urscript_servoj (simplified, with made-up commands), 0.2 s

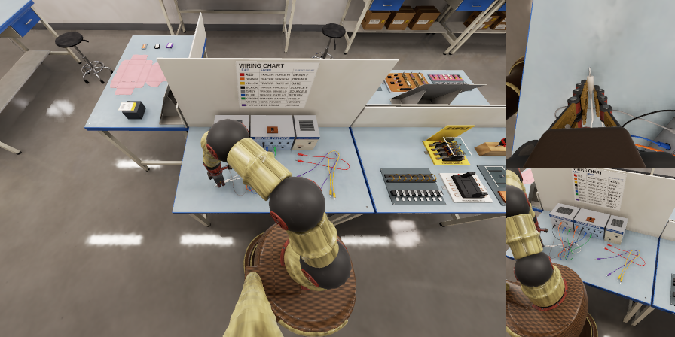R joints -43 41 41 76 1 21 -72, 455 393 55, 0 1 -100, 91 41 1, 11. Torso joints 413. Base. Head 0 63. Camera 42 201 1083, 45 -1 -89, 0 -100 1
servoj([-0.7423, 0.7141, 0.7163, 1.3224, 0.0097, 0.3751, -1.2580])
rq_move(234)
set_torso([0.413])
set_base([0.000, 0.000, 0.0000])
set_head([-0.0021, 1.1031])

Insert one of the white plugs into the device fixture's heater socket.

servoj([-0.6867, 0.6122, 0.7185, 1.3986, 0.0078, 0.4007, -1.1721])
rq_move(255)
set_base([0.000, 0.000, 0.0002])
